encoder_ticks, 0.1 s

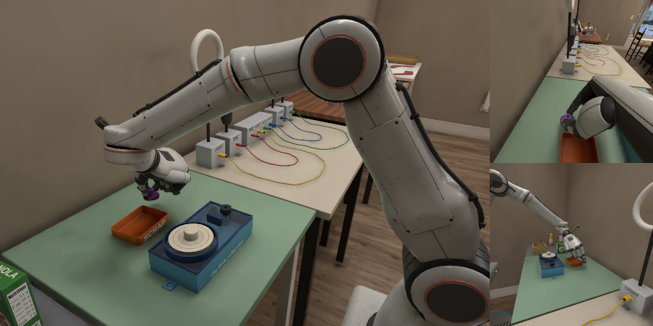R joints -7 28 95 -74 69 131, 739 -92 72, 48 -11 -87, -21 -98 1, 3, tips 21 49 176, 23 82 177, 10 64 89, -14 61 79, -31 59 72. Torso joints 394. Camera 167 475 527, 41 -80 -43, -88 -47 4
1968,2368,3124,1204,2832,3543,3,21,49,176,23,82,177,10,64,89,-14,61,79,-31,59,72,394

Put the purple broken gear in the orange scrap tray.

1913,2344,3155,1208,2859,3557,0,24,66,170,26,65,171,9,63,89,-14,62,79,-31,59,72,393
